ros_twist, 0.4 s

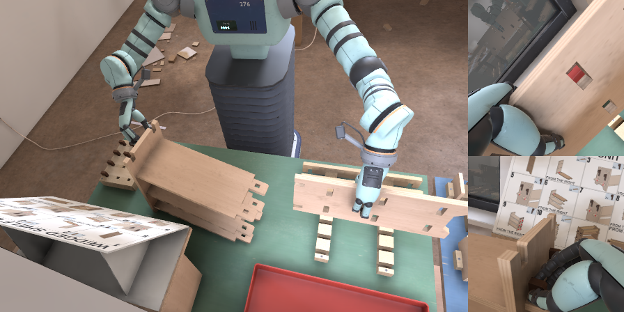R 559 -149 1075, 17 54 -82, 98 -20 7, 7, tips 13 29 104, 18 49 104, 4 48 103. L 657 397 1045, 0 0 -100, -100 4 0, 7, tips 13 -28 104, 19 -47 105, 4 -47 105. Base. Camera 991 297 1692, -53 -26 -81, -23 96 -15

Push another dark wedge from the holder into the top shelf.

right_twist: {linear: {x: -0.002, y: -0.002, z: 0.015}, angular: {x: 0.00, y: 0.00, z: 0.00}}
right_gripper: {position: 0.025}
right_thumb: {thumb_x: -0.001, thumb_y: -0.013, thumb_z: 0.000}
right_index: {index_x: -0.004, index_y: 0.024, index_z: 0.002}
right_middle: {middle_x: -0.001, middle_y: 0.024, middle_z: 0.000}
left_twist: {linear: {x: 0.000, y: 0.000, z: 0.000}, angular: {x: 0.00, y: 0.00, z: 0.00}}
left_gripper: {position: 0.000}
left_thumb: {thumb_x: 0.000, thumb_y: 0.000, thumb_z: 0.000}
left_index: {index_x: 0.000, index_y: 0.003, index_z: -0.004}
left_middle: {middle_x: 0.000, middle_y: 0.000, middle_z: 0.000}
cmd_vel: {linear: {x: 0.000, y: 0.000}, angular: {z: 0.000}}
